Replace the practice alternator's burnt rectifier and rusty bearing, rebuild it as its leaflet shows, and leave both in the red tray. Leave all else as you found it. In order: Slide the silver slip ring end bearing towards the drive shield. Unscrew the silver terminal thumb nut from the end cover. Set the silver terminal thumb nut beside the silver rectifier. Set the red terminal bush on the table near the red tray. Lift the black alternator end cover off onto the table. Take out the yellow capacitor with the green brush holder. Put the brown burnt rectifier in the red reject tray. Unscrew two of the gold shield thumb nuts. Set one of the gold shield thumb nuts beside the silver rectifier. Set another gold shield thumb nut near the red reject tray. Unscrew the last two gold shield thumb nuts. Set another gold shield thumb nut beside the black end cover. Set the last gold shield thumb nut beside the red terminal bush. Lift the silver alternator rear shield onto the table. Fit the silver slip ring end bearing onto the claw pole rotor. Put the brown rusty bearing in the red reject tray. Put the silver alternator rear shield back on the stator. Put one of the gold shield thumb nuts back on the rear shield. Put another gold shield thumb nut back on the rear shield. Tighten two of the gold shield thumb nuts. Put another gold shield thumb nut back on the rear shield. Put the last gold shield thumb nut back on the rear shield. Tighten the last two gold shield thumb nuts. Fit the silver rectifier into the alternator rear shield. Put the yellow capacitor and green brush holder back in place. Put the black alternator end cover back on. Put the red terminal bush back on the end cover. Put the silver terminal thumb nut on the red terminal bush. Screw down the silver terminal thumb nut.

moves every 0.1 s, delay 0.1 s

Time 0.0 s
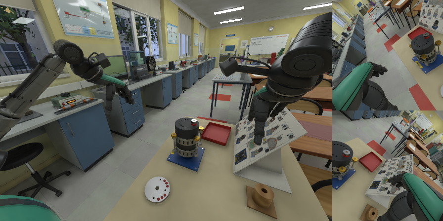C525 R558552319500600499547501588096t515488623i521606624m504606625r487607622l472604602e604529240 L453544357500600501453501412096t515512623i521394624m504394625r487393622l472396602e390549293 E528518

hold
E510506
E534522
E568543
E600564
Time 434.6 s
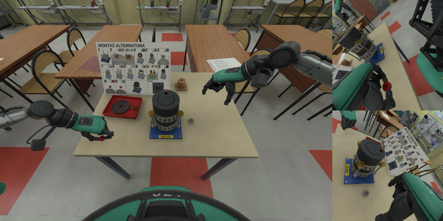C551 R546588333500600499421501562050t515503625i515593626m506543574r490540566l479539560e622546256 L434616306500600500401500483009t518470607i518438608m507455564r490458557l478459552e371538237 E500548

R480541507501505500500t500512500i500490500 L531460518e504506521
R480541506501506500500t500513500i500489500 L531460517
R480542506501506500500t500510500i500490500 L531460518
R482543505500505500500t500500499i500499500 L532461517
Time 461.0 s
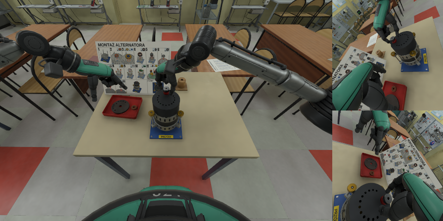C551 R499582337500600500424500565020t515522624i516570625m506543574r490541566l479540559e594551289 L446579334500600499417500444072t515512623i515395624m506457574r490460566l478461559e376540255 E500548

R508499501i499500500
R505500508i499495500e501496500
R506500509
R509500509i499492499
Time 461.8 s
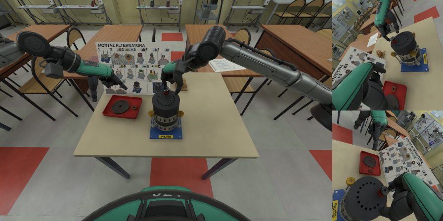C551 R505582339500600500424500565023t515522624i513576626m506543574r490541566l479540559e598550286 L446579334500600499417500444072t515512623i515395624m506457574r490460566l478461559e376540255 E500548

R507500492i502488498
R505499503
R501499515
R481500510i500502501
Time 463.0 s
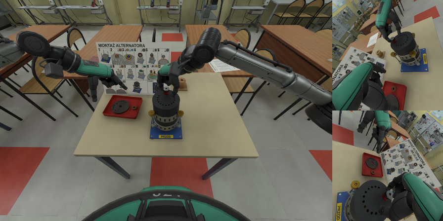C551 R501582337500600500423500564023t515522624i516577626m506543574r490541566l479540559e596551288 L446579334500600500417500444072t515512623i515395624m506457574r490460566l478461559e376540255 E500548

R511500507
R512500503i499489499
R512500499i501488499e508496495
R510500494i502487499
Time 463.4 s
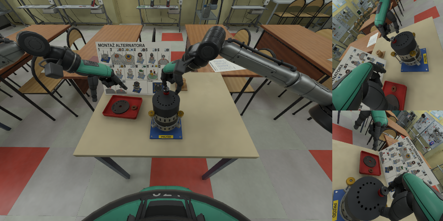C551 R505582339500600500424500565023t515522624i513577626m506543574r490541566l479540559e597551286 L446579334500600499417500444072t515512623i515395624m506457574r490460566l478461559e376540255 E500548

R507500493i502488498
R505500504i502490498
R502499515
R485499510i500502501
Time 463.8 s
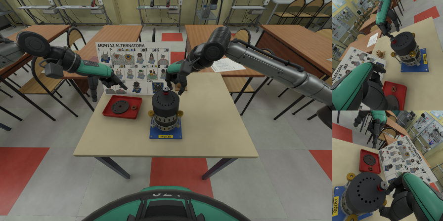C551 R508582341500600500424500565017t515522624i516564624m506543574r490541566l479540559e600550285 L446579334500600500417500444072t515512623i515395624m506457574r490460566l478461559e376540256 E500548

R469500497i499506501
R475500494i499507501
Ri500504500
hold
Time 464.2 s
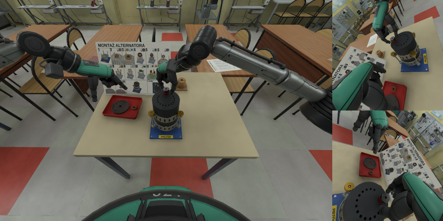C551 R499582340500600500424500565020t515522624i515570625m506543574r490541566l479540559e594550289 L446579334500600499417500444072t515512623i515395624m506457574r490460566l478461559e376540255 E500548

Ri500501500
hold
hold
R496500493
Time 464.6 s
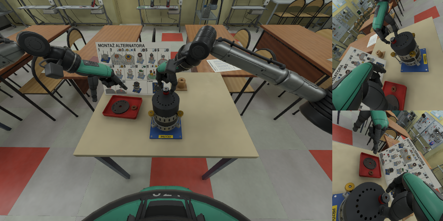C551 R499582340500600500424500565021t515522624i515572625m506543574r490541566l479540559e593550290 L446579334500600500417500444072t515512623i515395624m506457574r490460566l478461559e376540255 E500548

R495500485
R502500485
R510500491
R509500500
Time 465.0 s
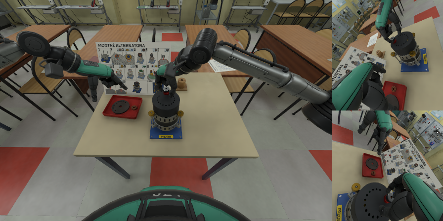C551 R499582336500600500424500565021t515522624i515572625m506543574r490541566l479540559e595551289 L446579334500600500417500444072t515512623i515395624m506457574r490460566l478461559e376540255 E500548

R506500506
R505500509i500495500
R507500509i499494500
R509500508
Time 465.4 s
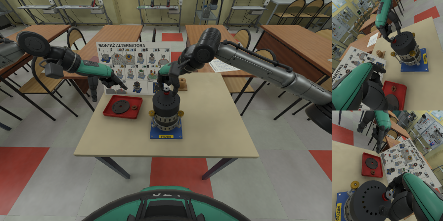C551 R501582337500600500423500564023t515522624i516576626m506543574r490541566l479540559e597551288 L446579334500600500417500444072t515512623i515395624m506457574r490460566l478461559e376540255 E500548

R511500506i499491499
R512500503i500489498
R512500499i501488498
R509500494i501488498
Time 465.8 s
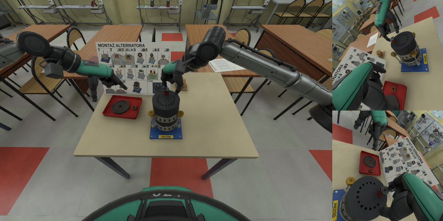C551 R505582339500600500424500565023t515522624i514576626m506543574r490541566l479540559e598551286 L446579334500600499417500444072t515512623i515395624m506457574r490460566l478461559e376540255 E500548

R507500493i502489498
R506500504i502490498e503496499
R501499515
R480499510i500501501
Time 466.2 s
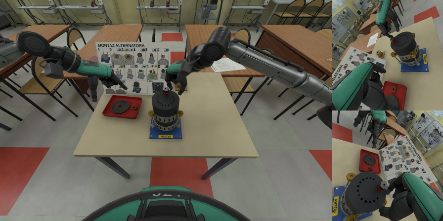C551 R508582341500600500424500565017t515522624i516565624m506543574r490541566l479540559e600550285 L446579334500600500417500444072t515512623i515395624m506457574r490460566l478461559e376540256 E500548

R463500495i499506502
R477500483i499507502
R501500478
R511499488i500502500
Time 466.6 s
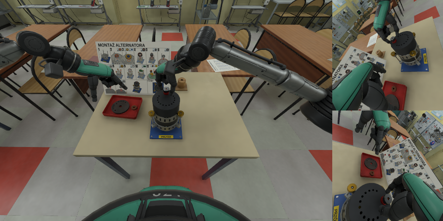C551 R499582337500600500424500565020t515522624i515570626m506543574r490541566l479540559e594550289 L446579334500600499417500444072t515512623i515395624m506457574r490460566l478461559e376540255 E500548

R507499501
R505500507i500495499
R506500509i500493499
R508500508i499492499
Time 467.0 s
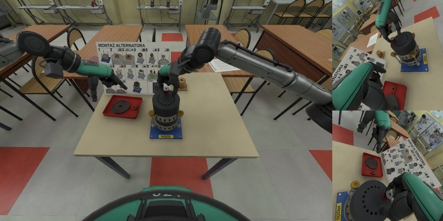C551 R501582337500600500423500564023t515522624i516577626m506543574r490541566l479540559e596551288 L446579334500600500417500444072t515512623i515395624m506457574r490460566l478461559e376540255 E500548

R510500506i499491498
R512500503i500490498
R513500499i501489498
R510500494i501488498
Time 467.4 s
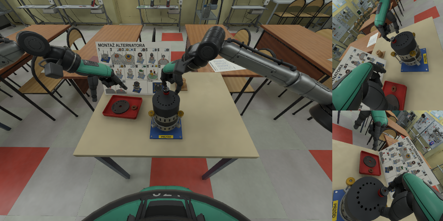C551 R505582339500600500424500565023t515522624i514576625m506543574r490541566l479540559e597550287 L446579334500600499417500444072t515512623i515395624m506457574r490460566l478461559e376540255 E500548

R507500493i502488499
R506500504
R501499515
R481499509i500502500e483498513
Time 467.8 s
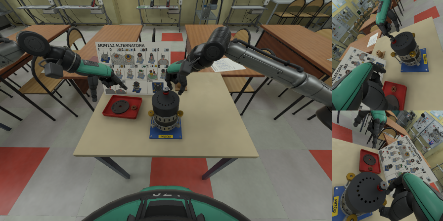C551 R508582341500600500424500565017t515522624i516565624m506543574r490541566l479540559e600550285 L446579334500600500417500444072t515512623i515395624m506457574r490460566l478461559e376540256 E500548

R463500495i499506501e477498517
R477500484i499507501
R501500478i500504501
R511499488
